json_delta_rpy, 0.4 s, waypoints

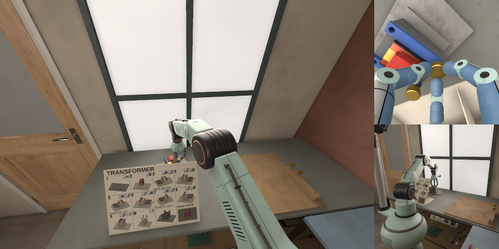R 628 180 115, 0 0 -100, -84 -55 0, 17, tips 0 -16 146, 15 9 146, -14 9 146. Base. Camera 56 198 734, 84 -11 -53, -13 -99 0

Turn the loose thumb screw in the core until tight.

{"arm": {"position": {"x": 0.0, "y": 0.0, "z": 1.0}, "rotation": {"roll": -0.1, "pitch": 0.0, "yaw": -1.3}, "grip": 0.05, "thumb": {"thumb_x": 0.0, "thumb_y": 3.8, "thumb_z": -1.2}, "index": {"index_x": -4.6, "index_y": -2.7, "index_z": -2.0}, "middle": {"middle_x": 5.7, "middle_y": -4.3, "middle_z": -2.8}}, "base": {"forward": 0.0, "left": -0.2, "turn_left": 0.0}}
